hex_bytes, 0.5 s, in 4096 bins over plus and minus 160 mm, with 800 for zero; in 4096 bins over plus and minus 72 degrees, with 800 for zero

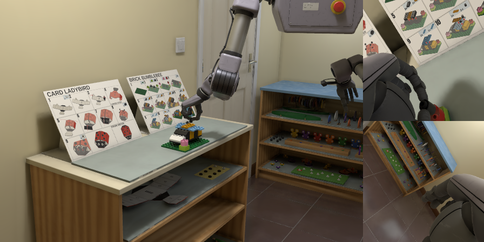R 761 389 1814, 32 95 0, 33 -11 94, 96, tips 15 -12 123, 26 105 124, 5 106 125, -16 106 122, -40 102 103. L 47 470 1803, -3 100 2, 93 4 -37, 3, tips 15 -33 108, 22 -58 109, 5 -45 64, -12 -41 57, -27 -39 52. Base. Camera 1361, 0 25 97, 100 -1 0

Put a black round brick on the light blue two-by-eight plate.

8008008008008008000008008008008008008008008008008008008008008008005E6A4579381181096EFFF8008008008008008008008008007FE7E47F37FD7F47F8800800800
